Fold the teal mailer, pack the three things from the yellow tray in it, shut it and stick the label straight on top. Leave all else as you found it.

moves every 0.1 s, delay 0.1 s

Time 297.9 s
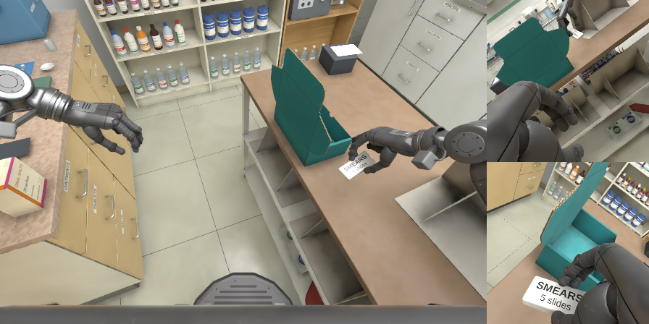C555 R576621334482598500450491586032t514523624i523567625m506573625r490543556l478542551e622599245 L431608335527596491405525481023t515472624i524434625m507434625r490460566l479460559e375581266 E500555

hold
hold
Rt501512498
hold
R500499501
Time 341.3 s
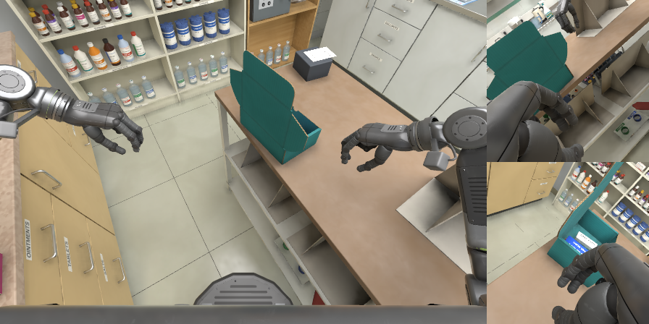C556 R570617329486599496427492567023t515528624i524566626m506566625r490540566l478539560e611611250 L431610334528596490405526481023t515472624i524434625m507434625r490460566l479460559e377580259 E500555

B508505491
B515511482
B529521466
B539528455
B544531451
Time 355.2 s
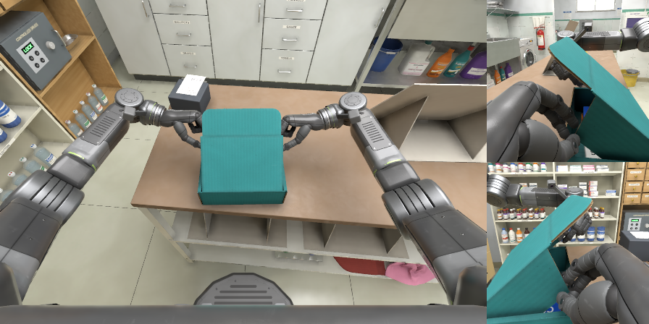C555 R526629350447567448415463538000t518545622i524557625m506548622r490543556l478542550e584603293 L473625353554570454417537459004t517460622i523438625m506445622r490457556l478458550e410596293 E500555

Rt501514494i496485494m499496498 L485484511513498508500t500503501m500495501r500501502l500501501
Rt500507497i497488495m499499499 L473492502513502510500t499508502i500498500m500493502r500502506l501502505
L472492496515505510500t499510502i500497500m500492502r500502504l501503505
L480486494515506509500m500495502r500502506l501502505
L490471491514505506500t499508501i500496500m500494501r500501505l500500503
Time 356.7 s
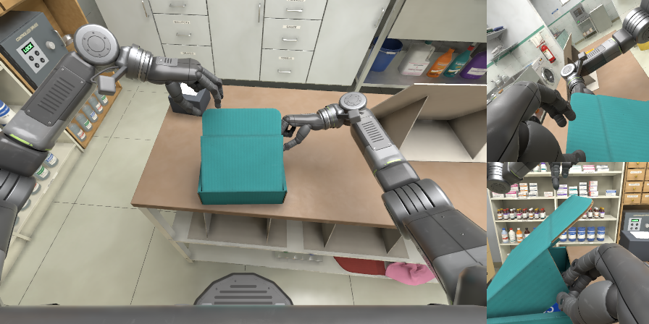C555 R526629350447567448415463538000t517545622i524557625m505549622r490543556l478542550e584603293 L482590350543590497411542483038t515480624i523426625m506427625r490460566l479461560e398585292 E500555

L543510503e525503515
L527513507501500500500
L511514509
L501509507
Rt501510495i497486494m500498499
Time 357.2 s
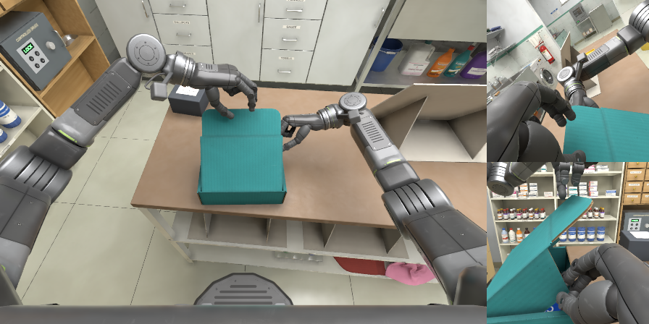C555 R526629350447567448415463538000t518545622i524558625m505549622r490543556l478542550e583603293 L499596353543590497411542483039t515480624i523426625m506426625r490460566l479461560e408587298 E500555

Rt501507497i498488496m500499500
Rt501506497
hold
Rt500503499i498494498
Rt500501500i499500500m500500499
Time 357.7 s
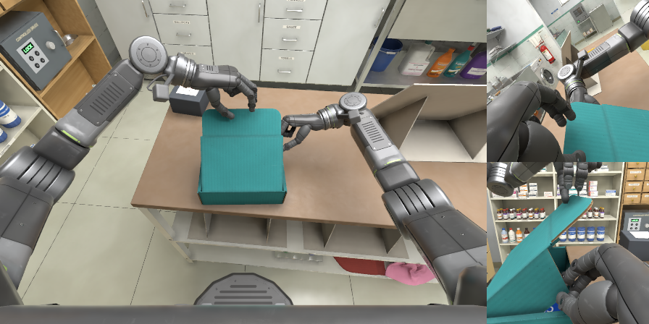C555 R526629350447567448415463538000t518545622i524557626m505548622r490543556l478542550e584603293 L499597354543590498411542483039t515480624i523426625m506426625r490460566l479461560e408587298 E500555

Rt499500500i500501500m500501500
Rt500499500i500501500m500502500
Rt500498500i500501499m500503500
Rt500497500i499501499m500503500
Ri500502499
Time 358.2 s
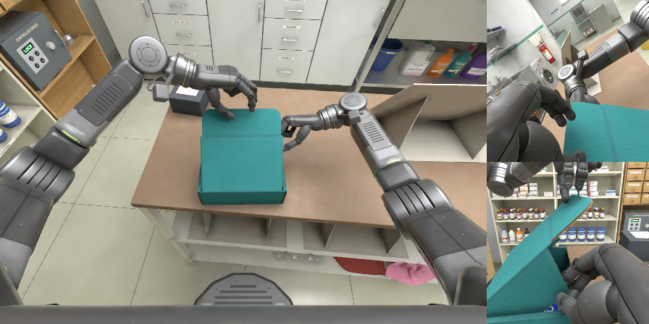C555 R526629350447567448415463538000t518543622i524560626m505551622r490543556l478542550e583603293 L499597354543590498411542483039t515480624i523426625m506426625r490460566l479461560e408587298 E500555

Rt500498500i500501500
Rt499493501i500503500m500506501r500499502l500499501
Rt498490502i500501500m500508502r500500504l501498505
Rt497488502m501508502r500499504l500499504
Rt498491501m501505502r500498506l501498504
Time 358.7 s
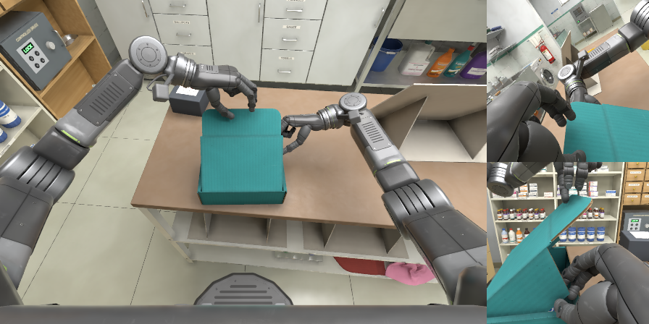C555 R526629350447567448415463538011t516534623i524563625m505558623r490543559l478540553e583603293 L499597354543590498411542483038t515480624i523426625m506426625r490460566l479461560e408587298 E500555

R500494504502501500500t499498500r500498505l500499504
R500486513505502498500t500501500m500502501r500500503l501499504 Lt500501500
R499479520508504496500t500502500r500500502 Lt500501501
R499477520510505495500r500500502
R506481515512504494500t500501500r500499502l500500501
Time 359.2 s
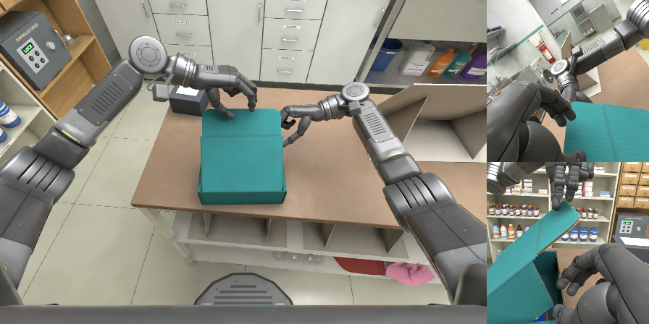C555 R526624356448573456416463539017t515530624i524563625m506563625r490541565l479539559e583600295 L499597354543590498411542483039t515480625i523426625m506426625r490460566l479461560e408587298 E500555

R518489506512501492500t501508498i499497499m500496498r500499500l500501500
R526495499513497490500t500501500i500499500m500498500r499500500l500500501 L500502501t499502500
R529497495514495489500t500502501i500497501m500497501 L500506504
R524496485515494488500t500501500i500499500m500499500l501500500 L500509507
R515494468515495488500t500499500i500500501m500501500l501500500 L500510507
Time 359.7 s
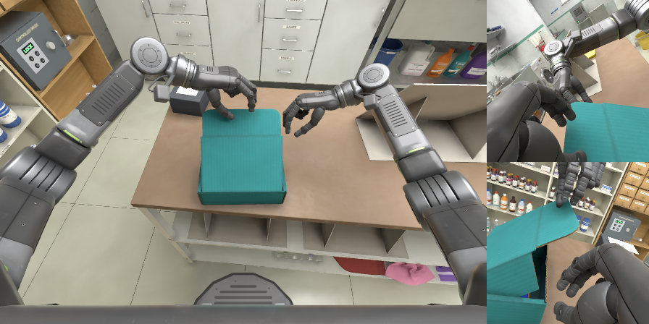C555 R537620359461589474409469528012t515533624i524560626m506560625r490540566l479539560e591597294 L498598356543590498411542483039t515480625i523426625m506426625r490460566l479461560e409587298 E500555

R507493456514496490500t500496500i500504500m500505500l500501500 L500510507
R503493454512497492500l499500500 L500510506t499501499
R501493456511497493500t500494501i500505500m500505501l500499500 L500510506
R500494460511497493500i500504500m500503500r501500500l501500500 L499511507
R498496465512497493500t500495500i500505500m500504500l501500500 L499511507t499500500
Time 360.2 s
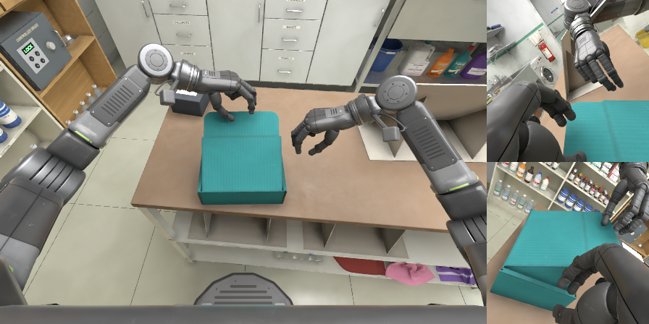C555 R541618339478597495403479516021t515529624i524565626m506565626r490540566l478539560e607600277 L499604360543590497411542483040t515481624i523426625m506426625r490460566l479461560e412589299 E500555

R494498471513496494500t500496500m500504500 L499511506
R488500475514495494500i500503500m500504500 L499511505
R480502477515495494500t500496500i500504500m500504500 L499512505t499500500
R473504478515495495500t500496500i500504500m500504500 L499512505
R467505480515495495500t500495500i500505500m500505500 L499511504
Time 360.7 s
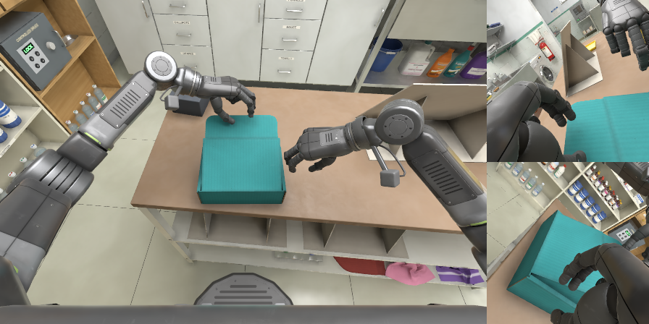C555 R536618326489598519401488505033t515523624i524571626m506571625r491541566l479539560e614600267 L498610363543590497411542483039t515481624i523426625m506426625r490460566l479461560e415591300 E500555

R465506482514495496500m500503500 L500511504
R464506484512495496500t500495500i500505500m500504500 L500512504
R464506487509495497500m500503500 L499512503t498500501
R463505489506495497500t500494500i500505500m500505500 L499512503
R461506491504496497500t500496500i500503500 L499512503
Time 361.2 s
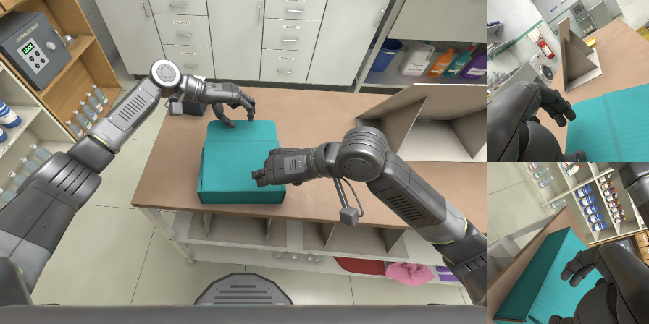C555 R518621319493592538400495494046t515517624i524578626m506577625r491541566l479539560e606607268 L498617366543590498411542483038t515480624i523426625m506426625r490460566l479461560e418593300 E500555

R459507492503496497500t500494500i500505500m500505500 L500512503
R464511495502497498500t500497500i500503500 L500512502
R474517500502498499500t500497500i500503500m500504500 L500512502t499501500
R486516502i500502500m500502500 L500509501
R495509501500499500500 L501504500
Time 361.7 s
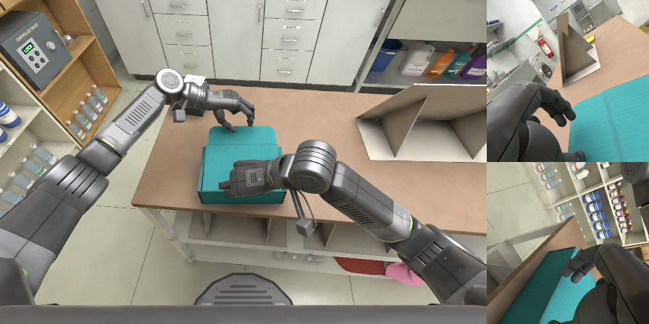C555 R501628317495591542401500489058t515511625i524583626m506584625r491541566l479539560e592614274 L499624367543590497411542483038t514479625i523426625m506426625r490460566l479461560e421595299 E500555

Lt500501499
Lt500501499
hold
R500500499 Lt500501500
R499506499
R499512500500501500500 L499501499
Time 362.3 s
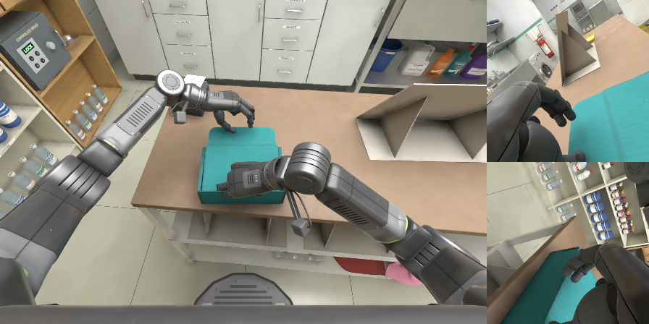C555 R500629317495591542401500488059t515510625i524584626m506584625r491541566l479539560e591615273 L499624367543590498411542483039t514480624i523426625m506426625r490460566l479461560e421595299 E500555

R499510500 L499508502t501501500
L500518506
Rt504501500 L500523508
L500524508t500501501
Rt506501501 L500525506t498502501e510502502
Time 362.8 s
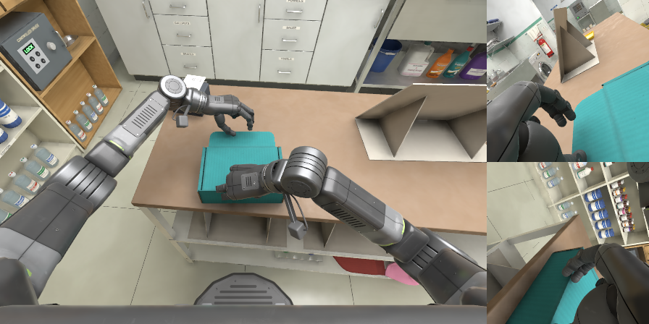C555 R500631318496590542401501489061t511508624i524584626m506584625r491541566l479539560e590616273 L498630370543590498411542483038t517479624i523426625m506426625r490460566l479461560e424596301 E500555

Rt506502501 L501527504e510502503
Rt506502501 L500527504t498506501
Rt507502501 L500524501t499507501
R501506501 L500514491t500507501
Rt507502501 L500502480t502505501
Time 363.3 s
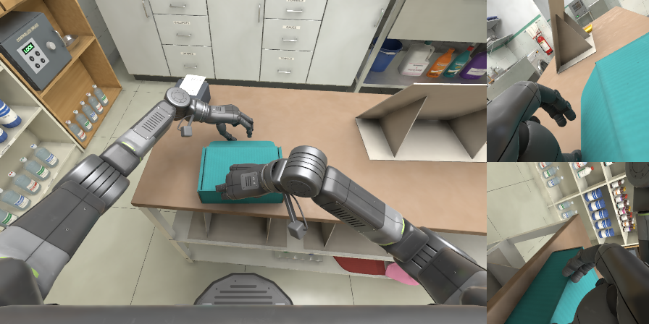C555 R500631317496590542401501489061t513509624i524584626m506584625r491541566l479539560e590616273 L498641372543590498411542483038t512479624i523426625m506426625r490460566l479461560e430597301 E500555

L500492475
Rt506503501 L501482475t507501500
L502474481t510497500
Rt506504500 L502471486t511497500
Rt506505500 L502473488t510496500
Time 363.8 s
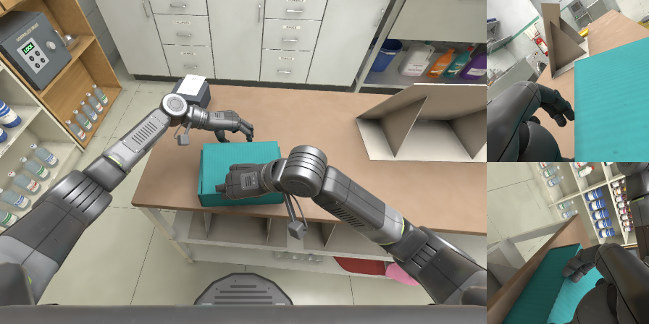C555 R500631317497590543401501489062t515507625i524584626m506584625r491541566l479539560e590615274 L498637363543590498411542484043t510485624i523426625m506426625r490460566l479461560e420601295 E500555

L502477487
L502484483t507495500
Rt506506500 L502491480499500499500t506495500
L501500484497501499500t506495500
L501507491495502499500t505496500
